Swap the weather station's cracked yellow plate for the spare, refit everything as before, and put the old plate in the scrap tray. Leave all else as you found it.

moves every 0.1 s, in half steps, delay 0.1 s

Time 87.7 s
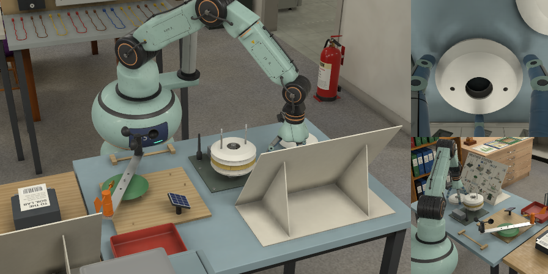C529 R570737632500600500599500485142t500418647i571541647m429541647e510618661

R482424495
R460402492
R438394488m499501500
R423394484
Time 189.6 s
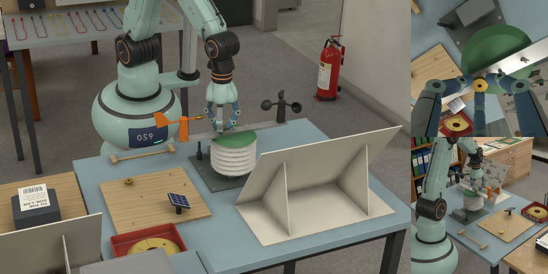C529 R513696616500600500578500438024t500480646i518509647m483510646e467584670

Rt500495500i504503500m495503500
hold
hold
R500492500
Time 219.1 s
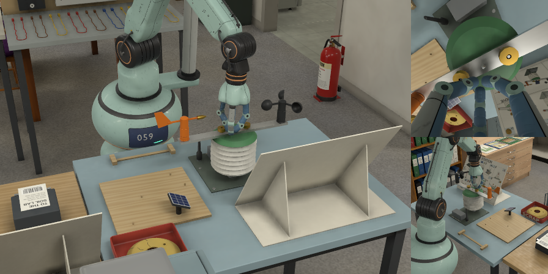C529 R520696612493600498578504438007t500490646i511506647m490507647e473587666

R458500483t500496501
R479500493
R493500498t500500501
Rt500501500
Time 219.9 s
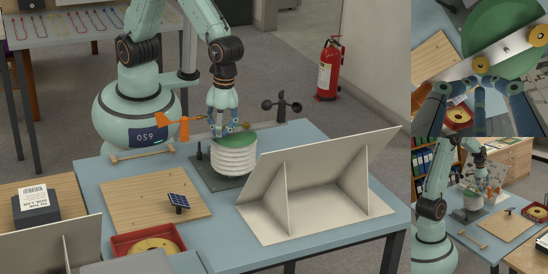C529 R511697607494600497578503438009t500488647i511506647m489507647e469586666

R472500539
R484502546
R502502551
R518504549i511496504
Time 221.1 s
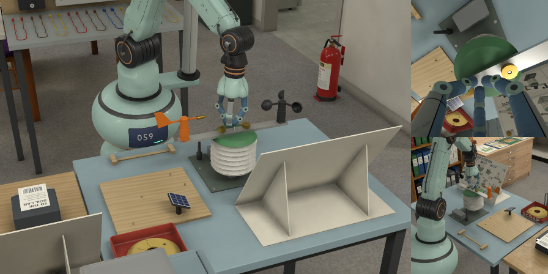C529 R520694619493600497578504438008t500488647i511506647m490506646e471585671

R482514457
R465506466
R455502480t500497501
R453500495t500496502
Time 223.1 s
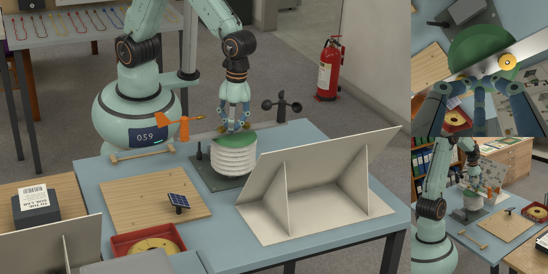C529 R521696614493600498578504438008t500489646i511506647m489507647e473587667

R455504480
R453502495
R455498509t500499500
R460498522
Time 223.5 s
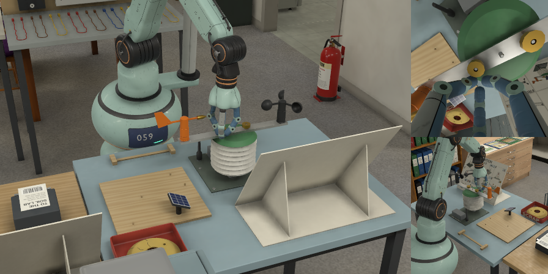C529 R512697609494600498578503438009t500487647i511506647m489507647e470587666

R471500535
R483502544i502497500
R500502550i505497502
R518504549i509499504
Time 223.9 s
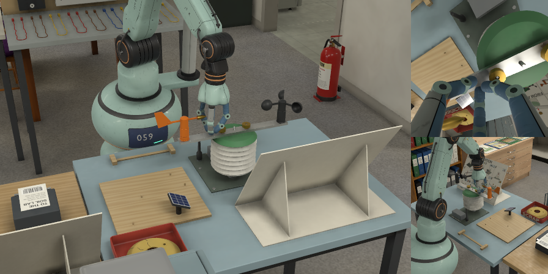C529 R506697615494600497578503438007t500487647i503508644m489506647e465583671

R534504538i510499504
R542500523i504499501
R544496508i500499500
R545490491m503503500
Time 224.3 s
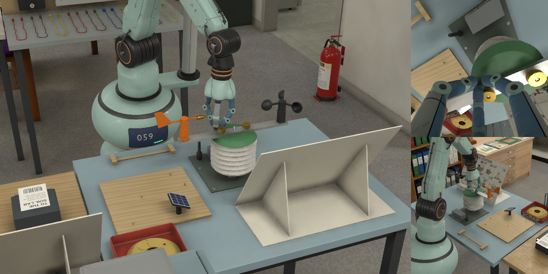C529 R511697623493600497578503438011t500487647i512506647m487503647e466582674

R545484475m502507501
R533488464m499506502
R519502455
R501516452m499500500
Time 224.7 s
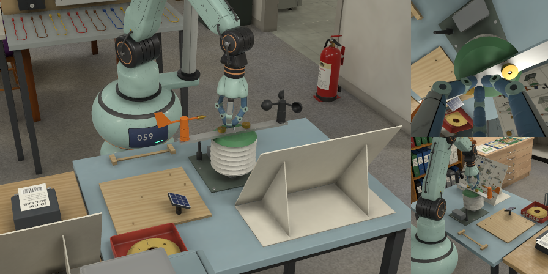C529 R520694619493600497578504438008t500487647i511506647m490506646e471585671

R482516457
R465508464t500499501
R453504474
R458500483t500497502
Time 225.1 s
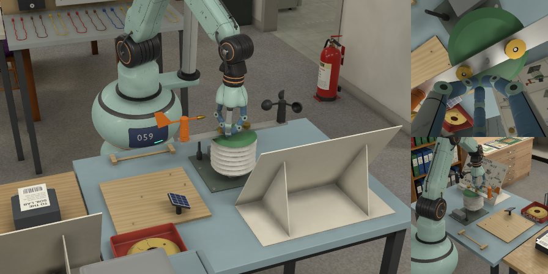C529 R517697609494600498578504438007t500490645i511506647m489506647e472588665

R477500492t500499500
hold
hold
hold
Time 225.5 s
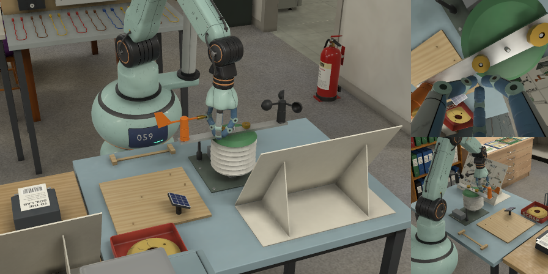C529 R512697607494600497578503438009t500487647i511506647m489506647e470587665

hold
R483500515
R468500528
R467498538
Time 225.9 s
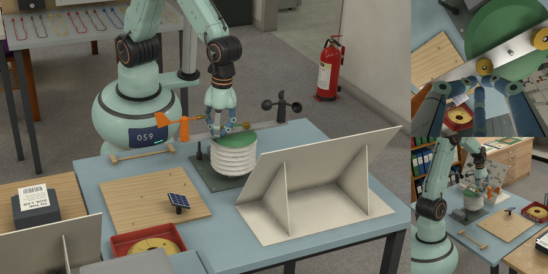C529 R509697609494600497578503438009t500487647i511506647m489506647e469586666

R480500545
R497502549i504498500
R514504548i508499502
R528504540i510500503
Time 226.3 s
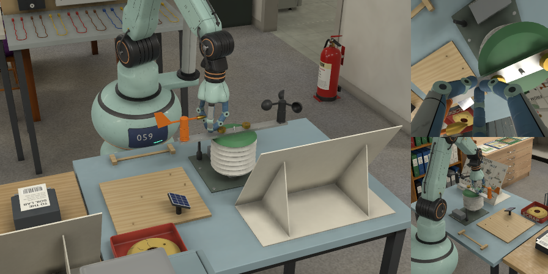C529 R506697618494600497578503438006t500487646i506506645m489506647e465582672

R537500527i505499502
R543498511i501499500
R547494497i499500500
R546486481m501504501
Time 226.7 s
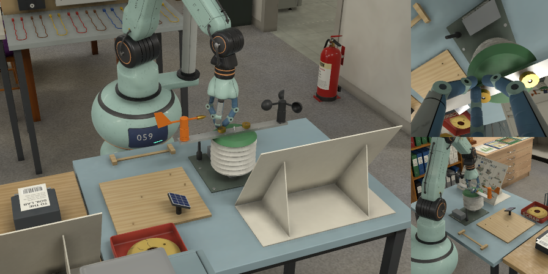C529 R514696623493600497578504438009t500487646i512506647m488499645e467582674

R540482466m499506502
R521498457m500503501
R503516453
R487516454m500501500
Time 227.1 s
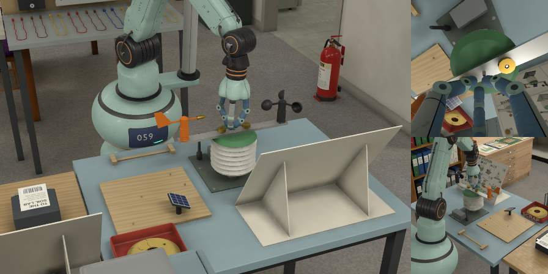C529 R521695616493600497578504438009t500487646i511506647m489506647e472585669

R470510461
R456506471
R455502480t500497502
R472498489
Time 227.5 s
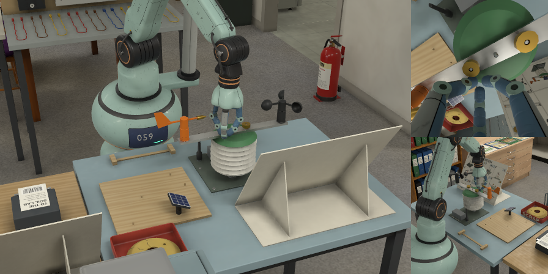C529 R514697608494600498578503438009t500488646i511506647m489507647e471587665

hold
R500500500
hold
Rt500498500i501501500m498501500
R500490500t500489500i510506500m490506500
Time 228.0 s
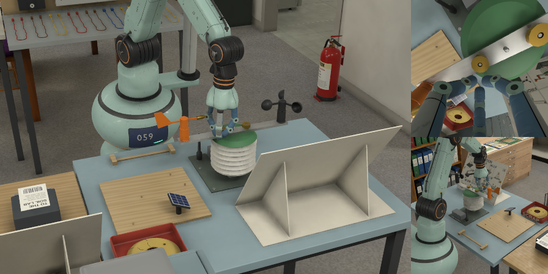C529 R512697607494600497578503438010t500487647i511506647m489507647e470587665

R501474502
R502462514501490498500
R504454530503476495500m496502500
R505480538504468493500
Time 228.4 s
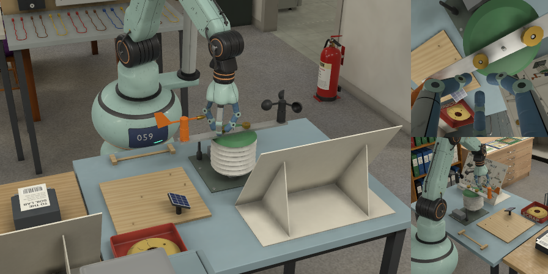C529 R512692608494600497580503440030t500477647i520511647m481512647e468585668

R505522538504464493500
R505544524505474495500
R502540508501488498500
R501526502
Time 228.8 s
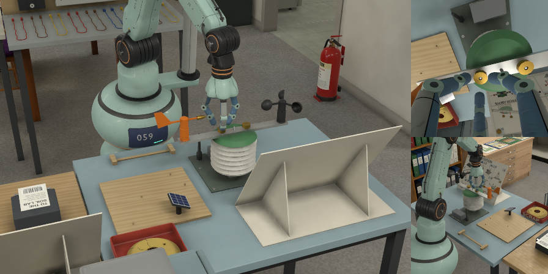C529 R513694616500600500592500460032t500476647i521512647m479512647e466583671

hold
hold
hold
Rt500504500i498499500m502499500
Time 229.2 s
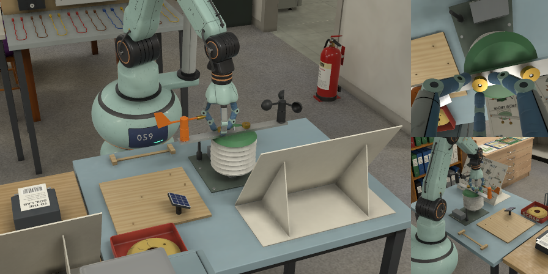C529 R513697616500600499592500462032t500476647i521512647m479512647e467584670

Rt500506500i491495500m509495500
Rt500506500i495497500
Rt500506500i495497500m504497500
Rt500503499i497498498m501499499
Rt500508496i490494495m508495495
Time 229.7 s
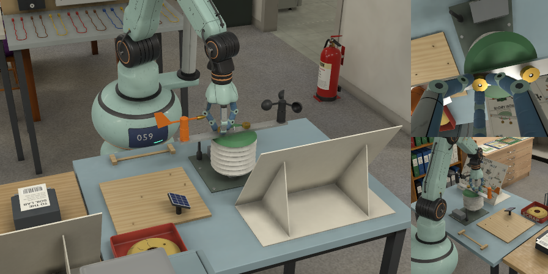C529 R513697616500600500592500462021t500482647i517510647m485509646e467584670

Rt500512494i484491491m514492492
Rt500514492i481489489m517490490
Rt500514493i482490490
R499500498500512500500
R499498498500526500500t500513494m516491491
R499498498500534500500
R500500500500536500500
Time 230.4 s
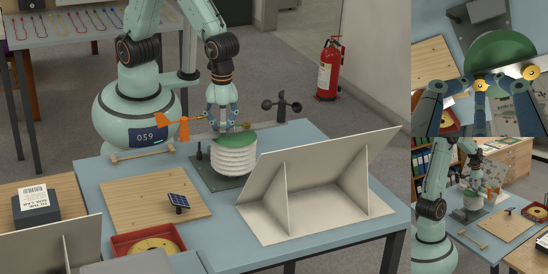C529 R513697616500600500588500453019t500483646i517508647m486509646e467584670

R500498500500538500500i481493491
R500498500502536499500
R500500500500536500500i480494490m514489491
R499500498500536500500
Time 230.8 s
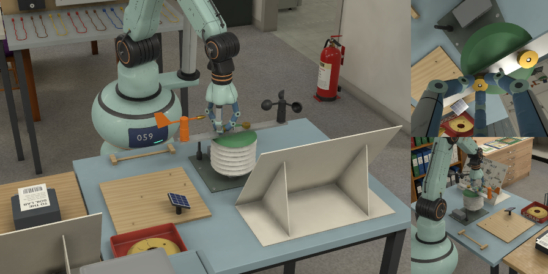C529 R513697616500600500572500431019t500483646i517507647m486510646e467584670

R499498498499526498500
hold
hold
hold
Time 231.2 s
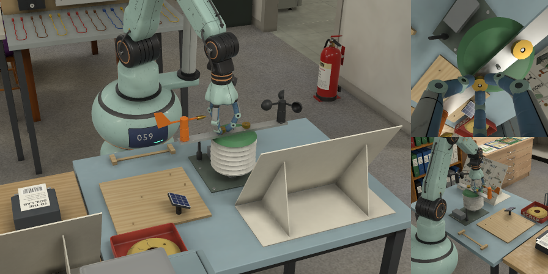C529 R513697616500600500558500419019t500483646i517508647m486509646e467584670

Rt500508497i488496495m509493496
Rt500501499i498499499m502499499
Rt500498500i501501500m499501500
Rt500497500i503502500m497502500
R500500500t500495500i504503500m495503500
Rt500495499i503504499m495502500
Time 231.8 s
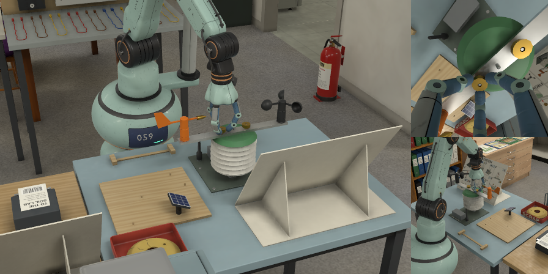C529 R513697616500600500558499419024t500480647i519509647m485510646e467584670

Rt500497500
Ri500501500
R500500500500498500500m499500500
R500500500501490502500m499500500
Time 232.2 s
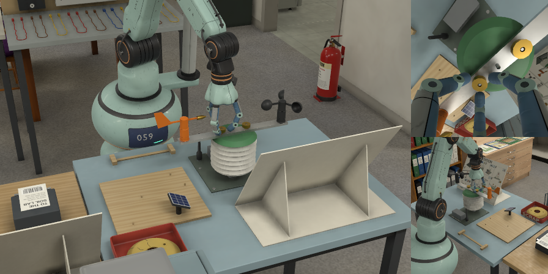C529 R513697616500600500558499419033t500475647i522512646m480512646e467584670

R500500500501478502500
R500502500500462500500
R500502500500452500500
R500500500500446500500
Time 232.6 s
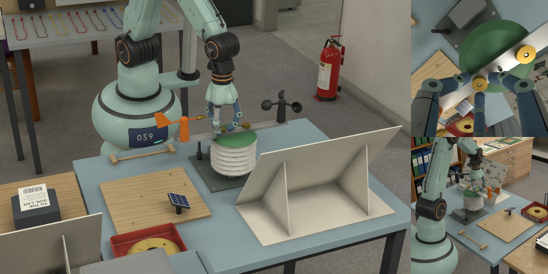C529 R513697616500600500571500430033t500475647i521512647m479512646e467584670

R502500499500452500500
R500500500500466500500
R500500500500480500500
R500500500500492500500
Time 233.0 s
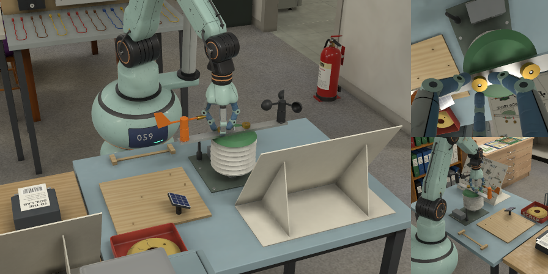C529 R513697616500600500591500458033t500475647i521512647m479512646e467584670

hold
hold
Rt500507500i495498500m505497500
Rt500511500m509495500
Rt500506500i495497500m506497500
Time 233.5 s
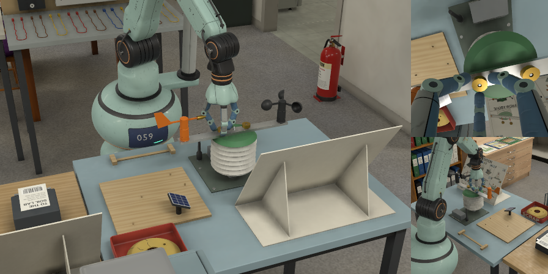C529 R513697616500600500592500461031t500477647i521512647m480512646e467584670

Rt500501500i495497500m504497500
Rt500505498i495497498m504497498
Rt500510495i490494494m510494494
R500502500500502500500t500512494i488493493m512493493
R500500500500516500500t500511495
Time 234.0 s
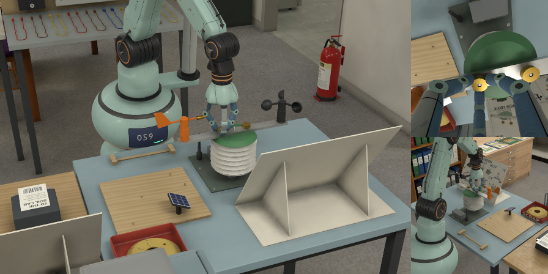C529 R513697616500600500592500461020t500482647i516510647m485509647e467584670

R500500500500530500500
R500500500500534500500m510492494
R500498500500536500500
R502498501500536500500
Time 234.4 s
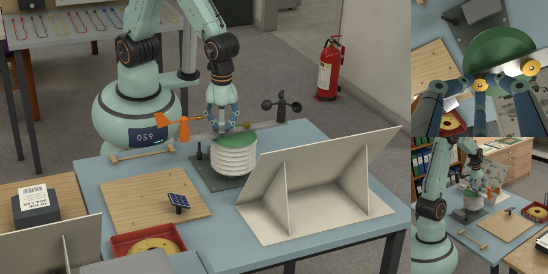C529 R513697616500600500584500445020t500483647i517509646m486510646e467584670

R502500501500536500500
R500500500502536499500t500511495i487494494m510491494
R500498500502534499500t500513494i486493493m512490493
R502500499500522500500i485493492m512490492
